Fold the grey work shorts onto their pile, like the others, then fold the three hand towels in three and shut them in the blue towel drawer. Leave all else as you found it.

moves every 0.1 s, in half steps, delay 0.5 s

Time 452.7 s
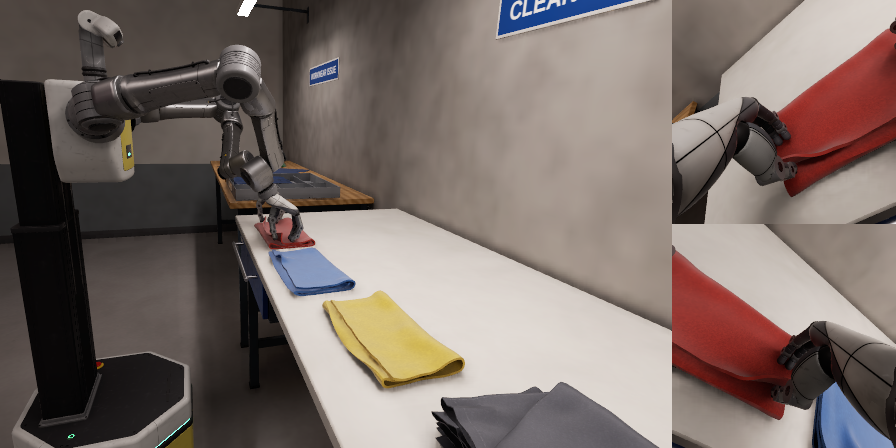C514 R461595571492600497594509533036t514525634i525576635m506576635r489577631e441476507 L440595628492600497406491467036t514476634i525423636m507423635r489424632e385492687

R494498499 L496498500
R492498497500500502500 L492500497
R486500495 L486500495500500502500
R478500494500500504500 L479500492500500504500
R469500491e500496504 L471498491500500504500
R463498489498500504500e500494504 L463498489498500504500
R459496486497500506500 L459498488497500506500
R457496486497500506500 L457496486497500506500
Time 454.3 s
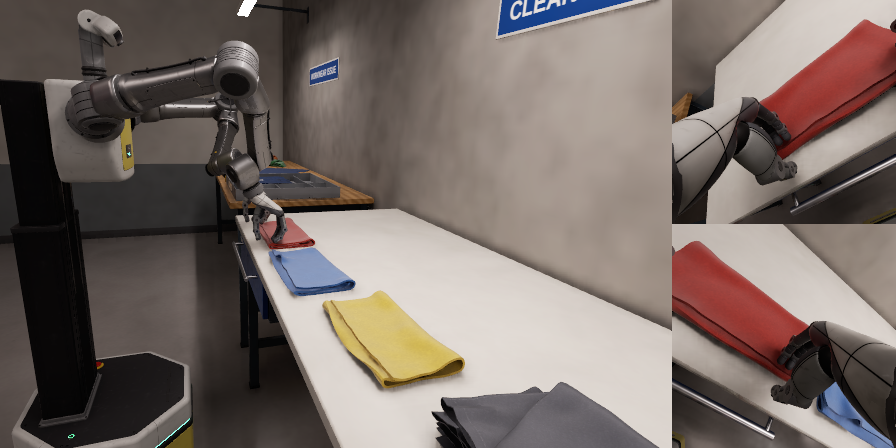C514 R447594566485599495593516533035t514526634i525576635m506577635r489577631e440474505 L426594623485599495407485467036t514475634i525424636m507423635r489424632e385491688

R496460500 L498460498e497464494
R498462500 L500462500502500498500
R502464502500500498500e488470499 L502462500
R504464502e488468501 L502462502500500498500
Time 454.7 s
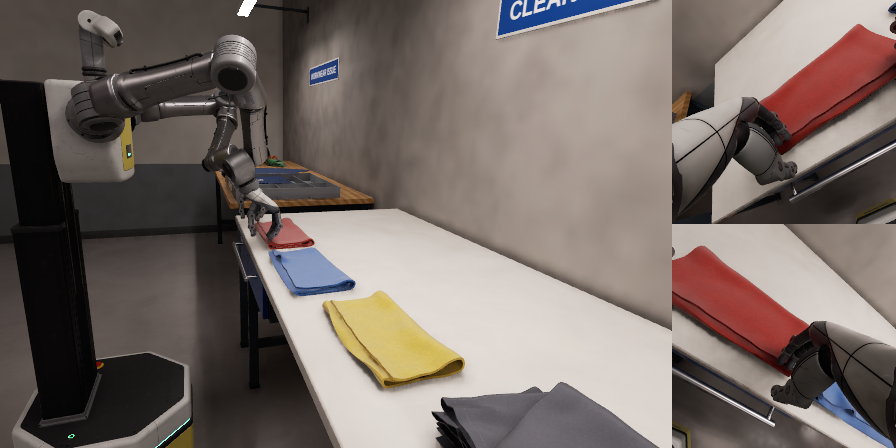C514 R443590565484599495593517533035t514526634i525576635m506577635r489577631e438471503 L423590622484599494407483467036t514475634i525424636m507423635r489424632e384488688

R504464502500500498500e488474497 L504464504
R506462503 L506464505500500498500
R510462505500500498500 L510464503
R512464505 L512464503502500498500
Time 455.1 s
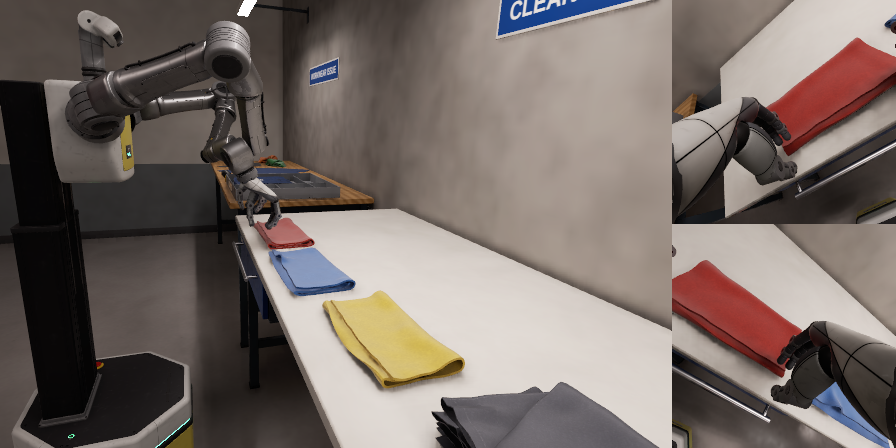C514 R443582565484599495593517533035t514526634i525576635m506577635r489577631e436464500 L423582622484599494407483467036t514475634i525424636m507423635r489424632e382481688

R514466505 L514466505
R514470505500500498500 L514470505
R510476505 L510476505500500498500
R506484503 L506482503e496484500
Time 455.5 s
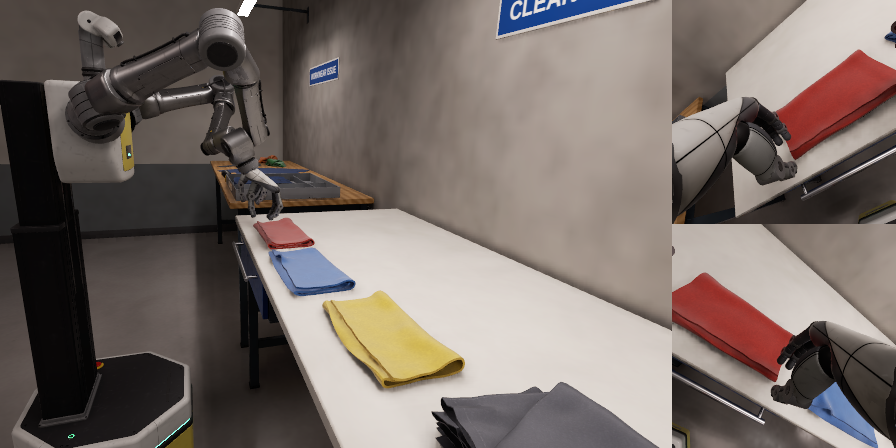C514 R444574566485599495593515533035t514526634i525576635m506577635r489577631e433458499 L424574622486599495407485467036t514475634i525424636m507423635r489424632e380475689

L502490502
R500496500
hold
hold
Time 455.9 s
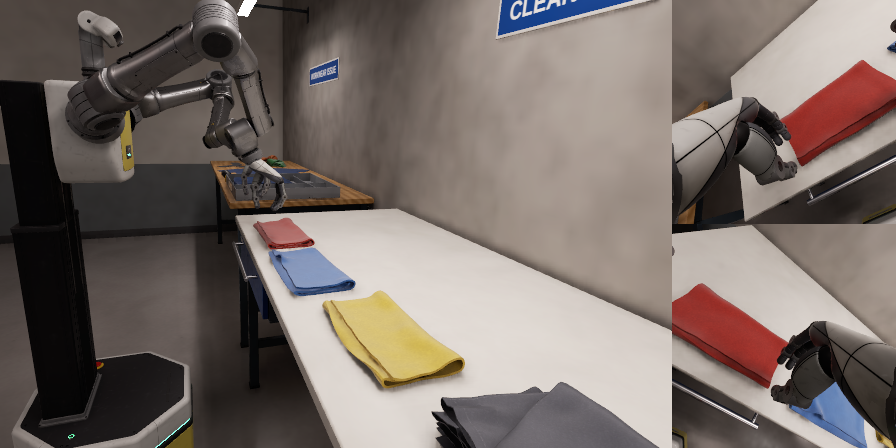C514 R448568567487599495593514533035t514526634i525576635m506577635r489577631e430454497 L427568623486599495407486467036t514475634i525424636m507423635r489424632e378470689

L498498500
B496499500
B485496500
B470491500
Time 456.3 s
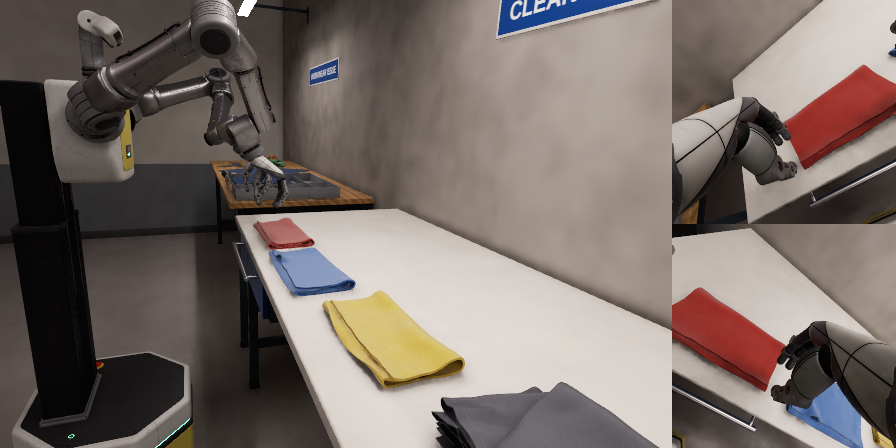C514 R449566567487599495593514533035t514526634i525576635m506577635r489577631e430453497 L428565624487599495407486467036t514475634i525424636m507423635r489424632e378467688

B458487500
B448485500
B443484500
B442483500
B448484500
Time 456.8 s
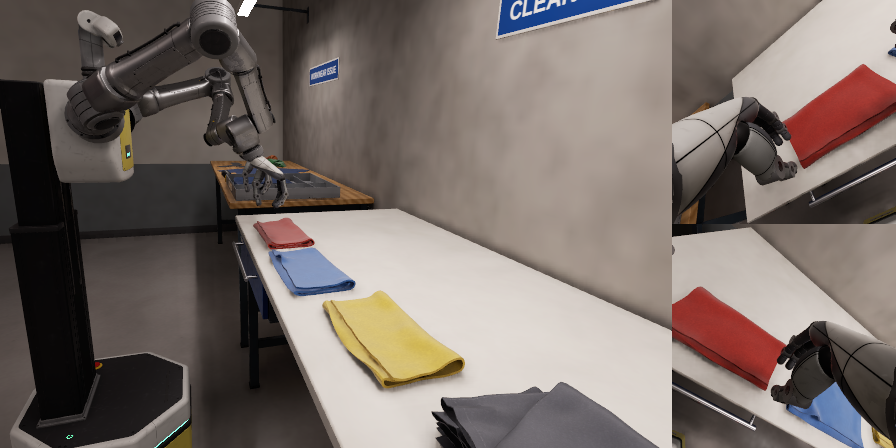C514 R448566566486599495593515533035t514526634i525576635m506577635r489577631e428453495 L427566623487599495407486467036t514475634i525424636m507423635r489424632e376467687

B456487500
B468491500
B482495500
hold
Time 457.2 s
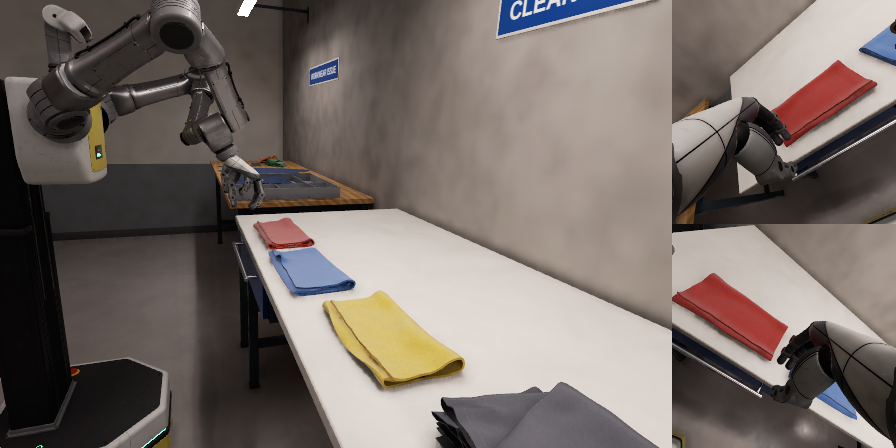C514 R429565553487599495593514533035t514526634i525576635m506577635r489577631e410453483 L408565610487599496407487467036t514475634i525424636m507423635r489424632e358467675

hold
hold
hold
hold
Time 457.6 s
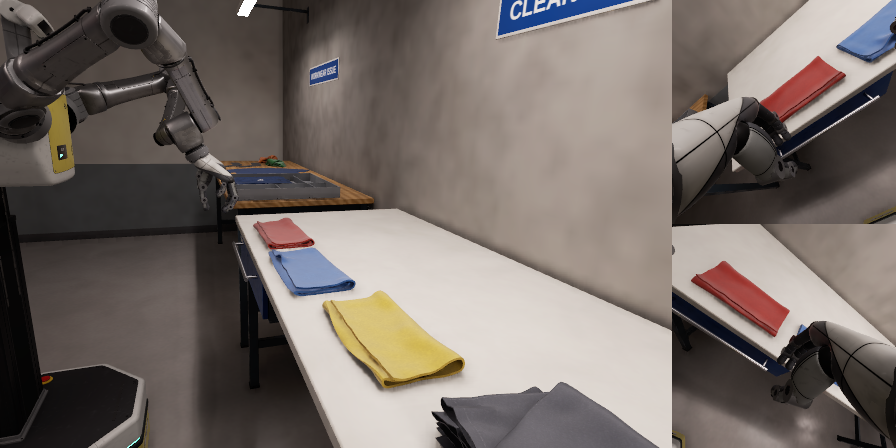C514 R413565541487599496593514533035t514526634i525576635m506577635r489577631e395453472 L393565598487599496407487467036t514475634i525424636m507423635r489424632e343468663

hold
hold
hold
L498504500500500496500t500501500i500499500m500499500r500498500
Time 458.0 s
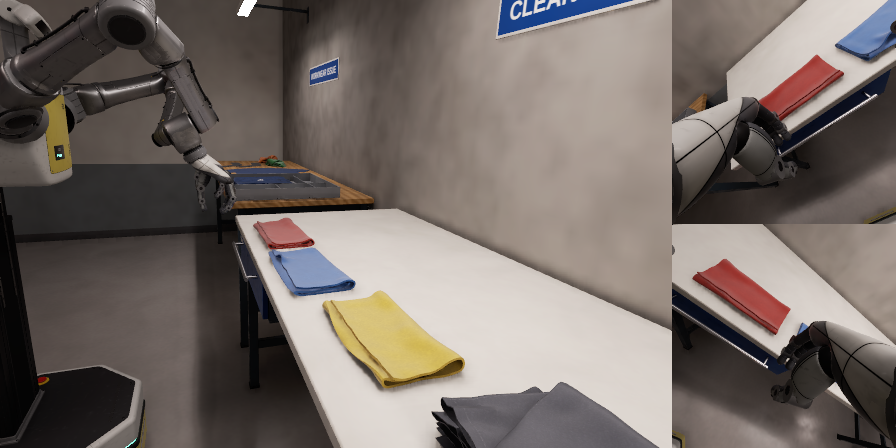C514 R413566541486599495593514533035t514526634i525576635m506577635r489577631e394453471 L393566598487599495407486467036t514475634i525424636m507423635r489424632e342468662

L494510497503500492500
L490522497505500484500
L490534495508500479500
L491544493510500473500
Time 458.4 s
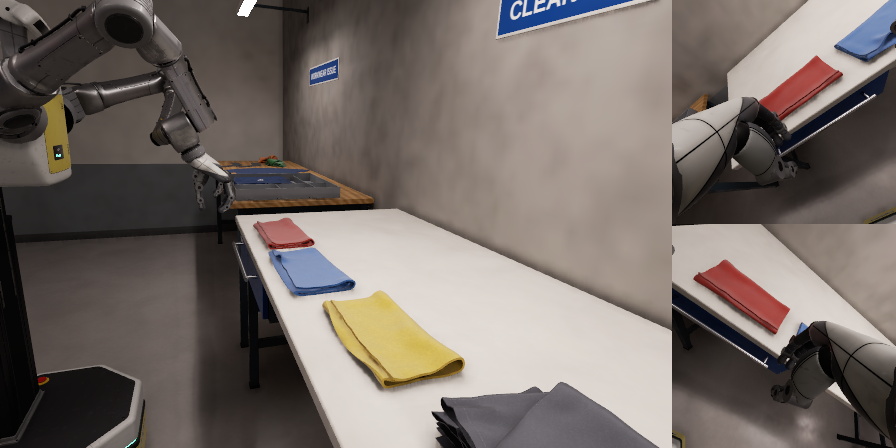C514 R412565541487599495593514533035t514526634i525576635m506577635r489577631e394453471 L392565597487599496407486467036t514475634i525424636m507423635r489424632e342467662

L491552491511500469500e534576483
L491556491511500467500e534584477
L491556489511500467500
L493556489511500467500e526606478
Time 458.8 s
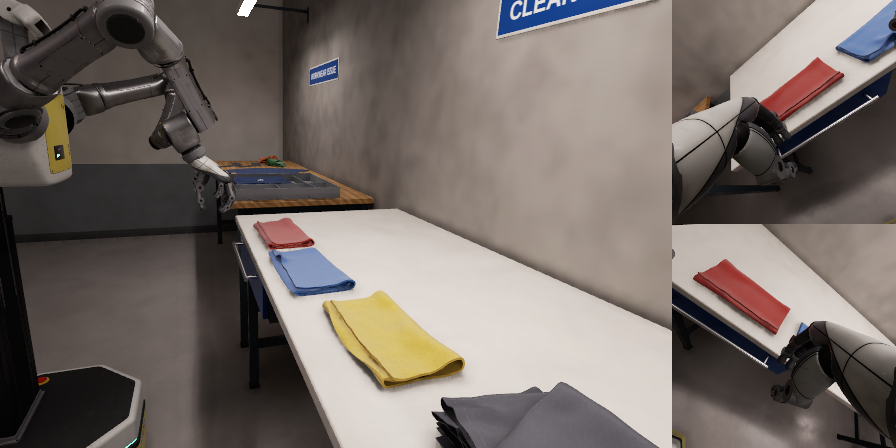C514 R413566541487599495593514533035t514526634i525576635m506577635r489577631e394453471 L392568597493600498406492467037t514476634i525423636m507423635r489422632e343471662

L495556490511500467500e514618483
L495558490511500465500e510618475
L499558490511500465500e505614470
L507558491511500465500e492616479
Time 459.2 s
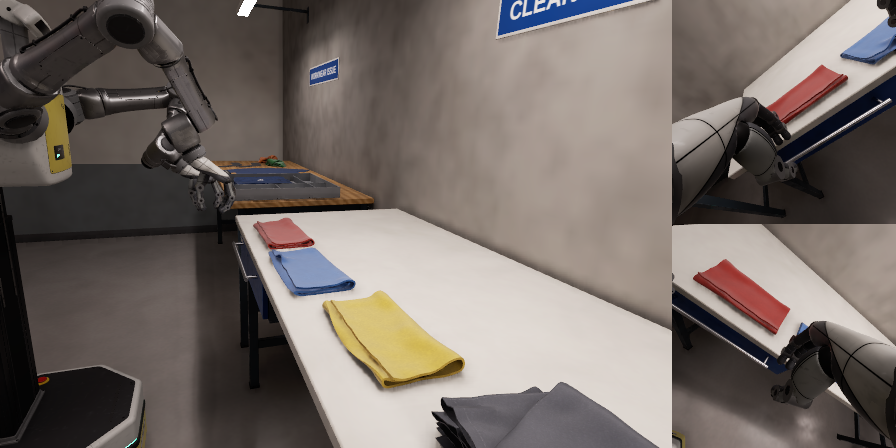C514 R413566541487599495593514533035t514526634i525576635m506577635r489577631e394453471 L391578596514599505407515467038t514476634i525423636m507422635r489422632e349485659

L517558493511500467500e475622486
L524558496511500467500e467618487
L532558499511500467500e465608485
L536554501511502469500e468590481
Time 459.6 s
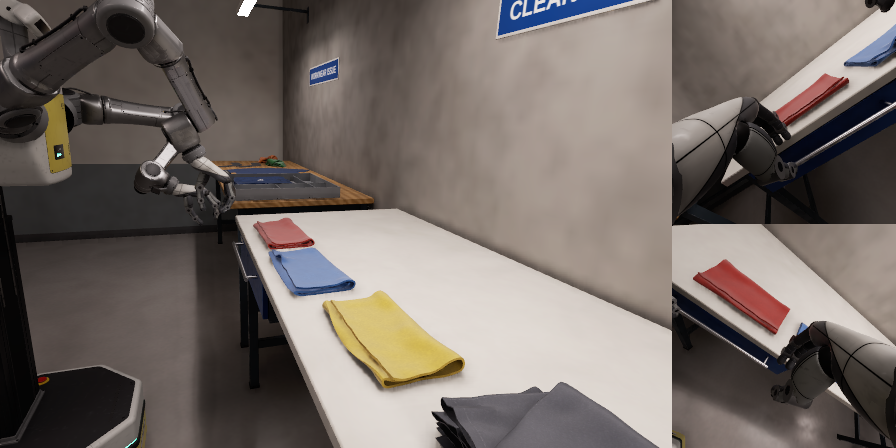C514 R413566541487599495593514533035t514526634i525576635m506577635r489577631e394453471 L392589594536592513413539469038t514476634i525423636m507422635r489422632e353508655

L534548501508502473500e472574479
L526532500506500480500e477554484
L514520501503500486500e483536490
L506508503e490516497
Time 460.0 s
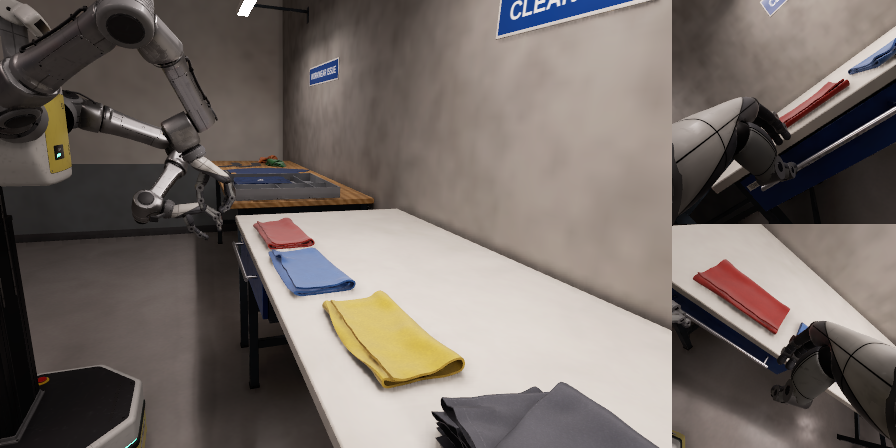C514 R413566541487599495593514533035t514526634i525576635m506577635r489577631e394453471 L396601593557580521425560473038t514476634i525423636m507422635r489422632e349532650

hold
hold
hold
hold
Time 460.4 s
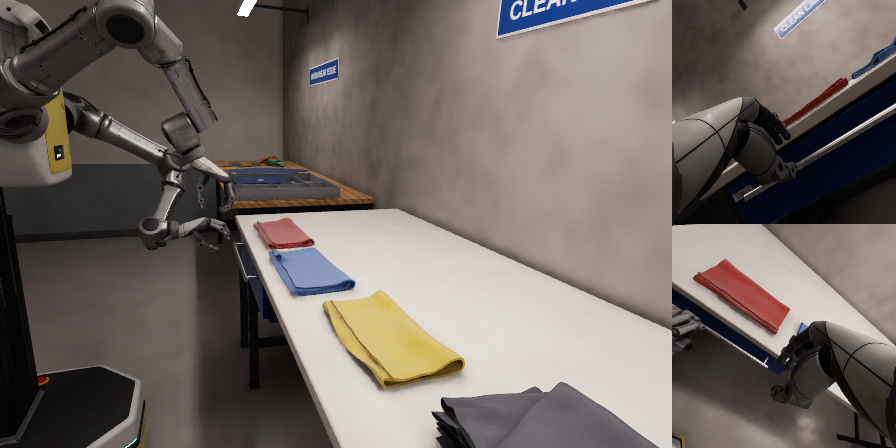C514 R413566541487599495593514533035t514526634i525576635m506577635r489577631e394453471 L404610593570567525437574477038t514476634i525423636m507422635r489422632e344548646

hold
L500500500
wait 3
L502500502
L506504505e490512505
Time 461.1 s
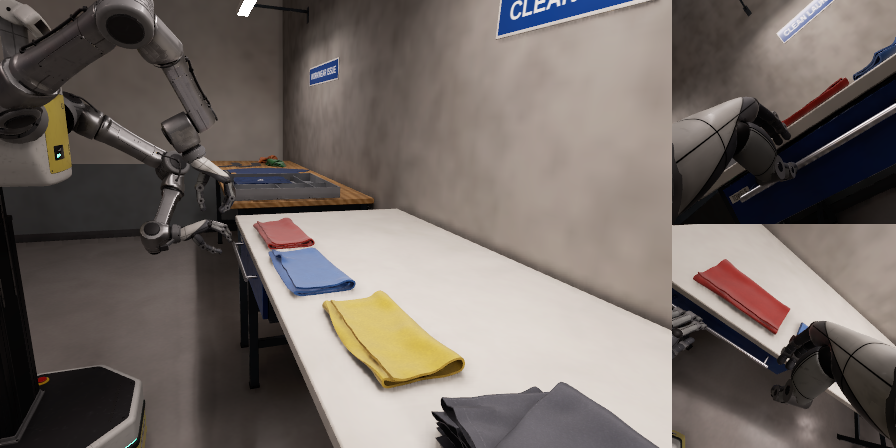C514 R413566541487599495593514533035t514526634i525576635m506577635r489577631e394453471 L405611593572564526439577478038t514476634i525423636m507422635r489422632e343550646

L512512505e479522506
L517518508e475528506
L523522510e478528502
L525526510e486522497
L527526510
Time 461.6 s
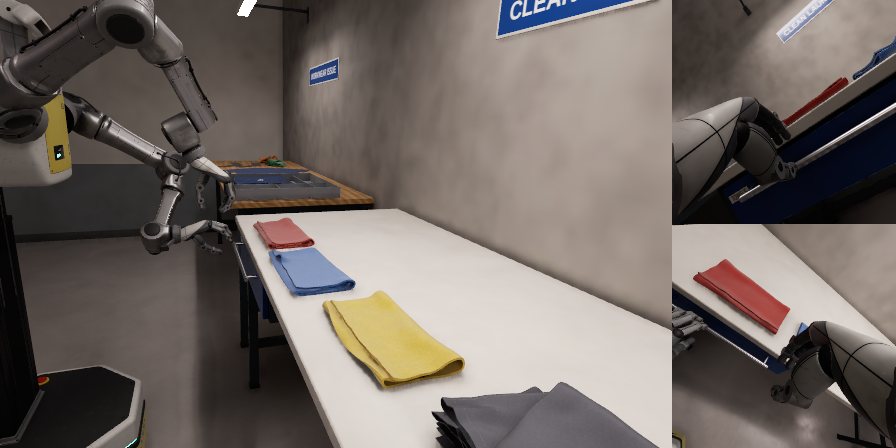C514 R413566541487599495593514533035t514526634i525576635m506577635r489577631e394453471 L405611593572564526439577478038t514476634i525423636m507422635r489422632e343550646

L527524510
L523524510
L519520508
L514514505
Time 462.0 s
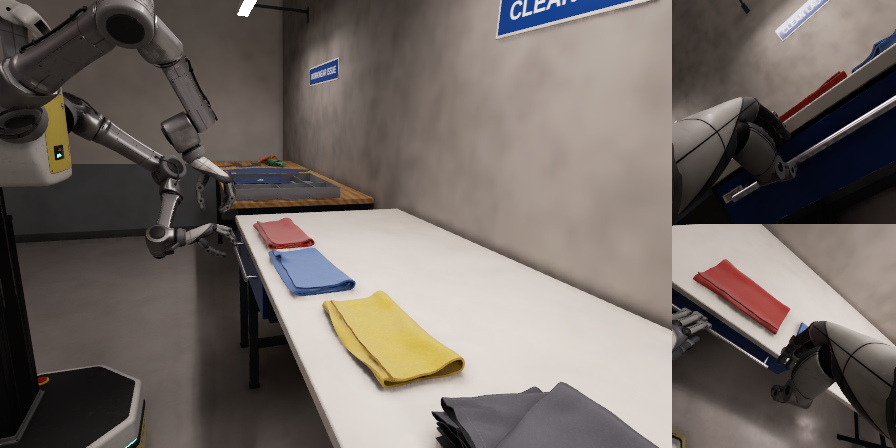C514 R413566541487599495593514533035t514526634i525576635m506577635r489577631e394453471 L409615595572564526439576478038t514476634i525423636m507422635r489422632e338555647

L510508505
Lm500496501
hold
Lm500495501
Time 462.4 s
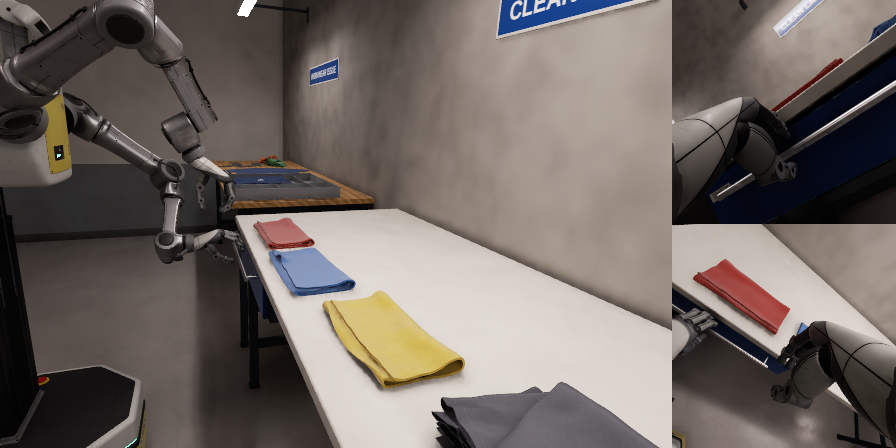C514 R413566541487599495593514533035t514526634i525576635m506577635r489577631e394453471 L415621597572564526440577478038t514476634i525423636m507423635r489422632e338558644

Lm500494501
Lt500499500i500503500m500499501r500502500
Lt501496501i500506500m500503501r500506500
Lt501496500i500506499m500504500
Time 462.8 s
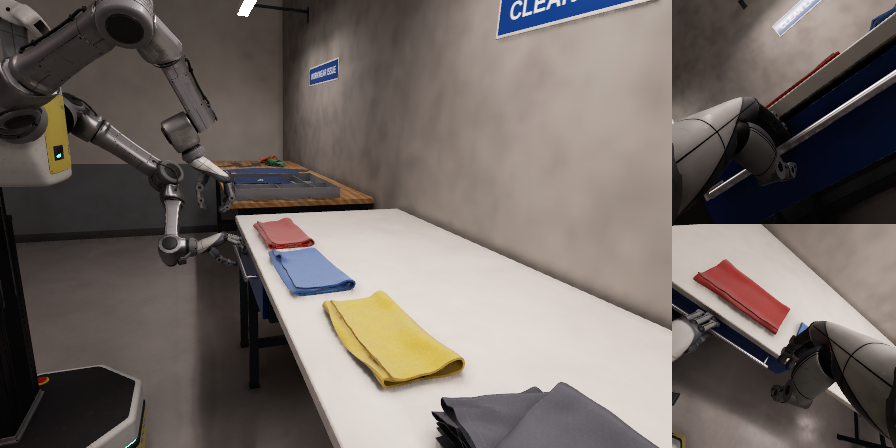C514 R412566541487599495593514533035t514526634i525576635m506577635r489577631e394453471 L417624597572564526440577478036t514476634i525423636m506426635r489422632e337559643

Lt501495500i500506500m500505500r500506500
Lt501495500i500505500m500505500r500506500
Li500505500m500505500r500506500
Lt501496500i500506500m500505500r500506500
Lt501496500i500505500m500505500r500506500
Lt501495500i500506500m500505500r500506500
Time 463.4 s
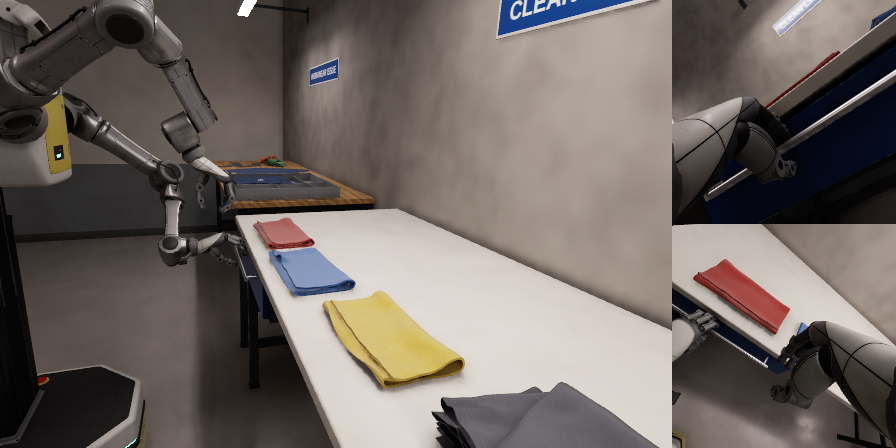C514 R413566541487599495593514533035t514526634i525576635m506577635r489577631e394453471 L417624598572564526440577478029t515473634i525428636m506428635r489427632e337559643

Lt501496500i500506500m500505500r500506500
Lt501495500i500506500m500505500r500501499
Lt501496500i500506500m500505500
Lt501496500i500501499m500504500r500500499
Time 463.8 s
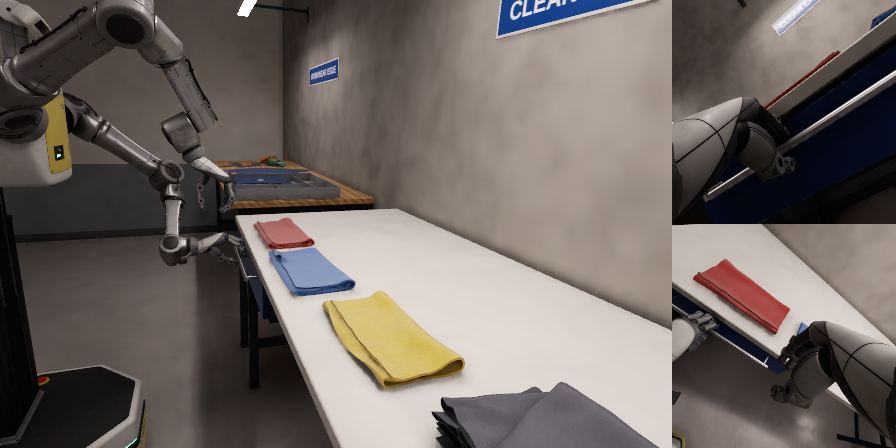C514 R413566541487599495593514533035t514526634i525576635m506577635r489577631e394453471 L417623598572564526439577478018t515468634i525434636m506434635r489434632e337559643

Lt501495500m500501499
Lt501490497i498511496m500503498
Lt502480492i497516495m500506497r500503499
Lt503473487i495521492m499509495r500505498
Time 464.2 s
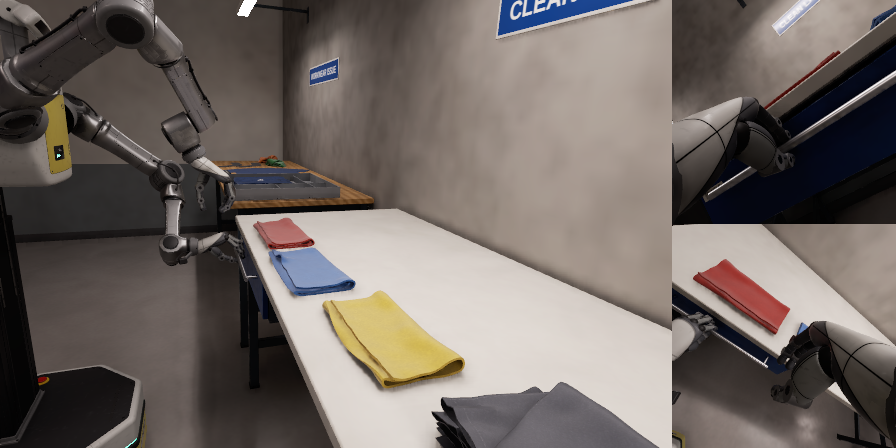C514 R413566541487599495593514533035t514526634i525576635m506577635r489577631e394453471 L418623598572564526439577478006t516462634i525441636m506441636r489439632e338559643

Lt503474488r500505498
Lt503473487i494521491
Lt503474488m500506497
Lt502474488
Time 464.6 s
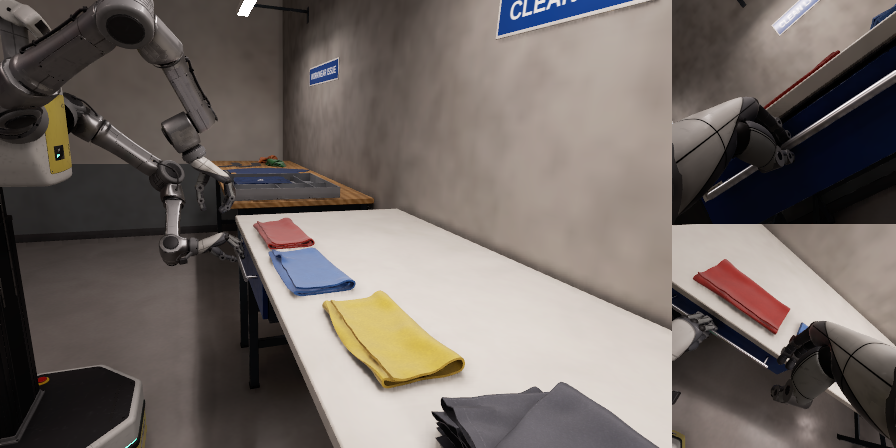C514 R413566541487599495593514533035t514526634i525576635m506577635r489577631e394453471 L418624598572564526439576478001t517459635i526441636m507443635r489438631e337559643

Lt502475489i497522491
Lt502475489
Lt502474488i497522490
Lt502473488i495521491m500505498
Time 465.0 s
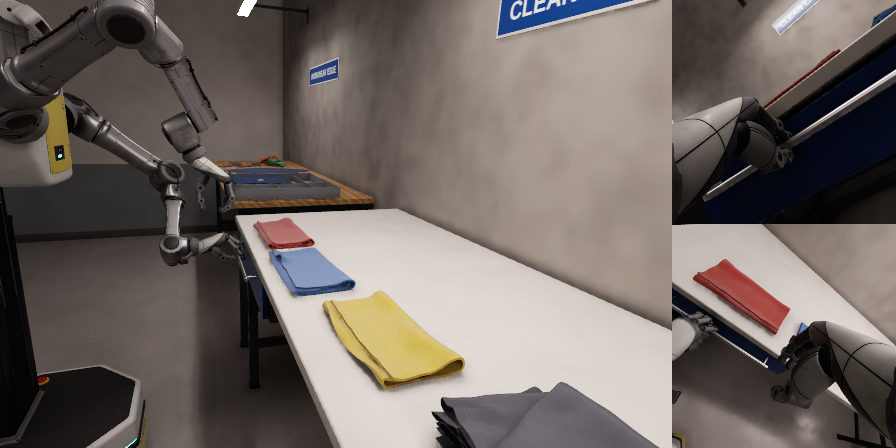C514 R413566541487599495593514533035t514526634i525576635m506577635r489577631e394453471 L418624598572564526439576478000t517457633i526443636m506446634r489440631e337559643

Lt502473488
Lt502474488
Lt502473488m499504498
Lt502473488
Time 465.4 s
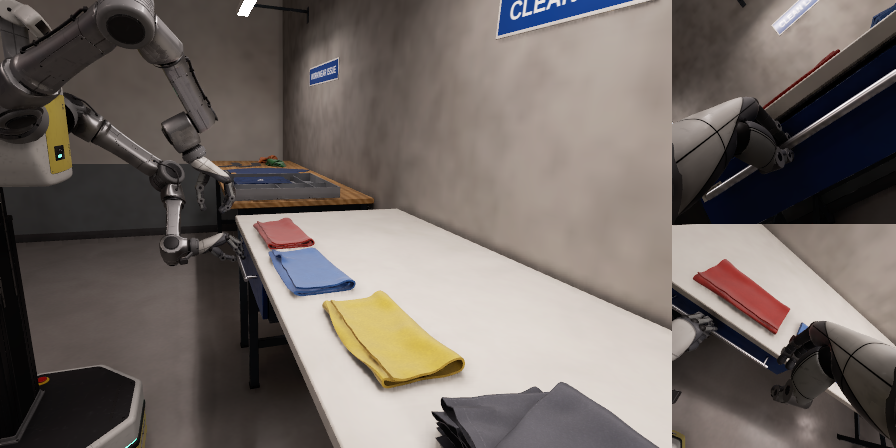C514 R413566541487599495593514533035t514526634i525576635m506577635r489577631e394453471 L418624598572565526439576478000t517458634i525442637m506446634r489441630e338559643

Lt502473488
Lt502473488
Lt502473488i492520491
L488496495t502473488m500503498
L483496492t502473488
L471494489t502474488i494521490e498500500
L457494484t502474488i495522490e496502502
L447494481t501474488e492508503
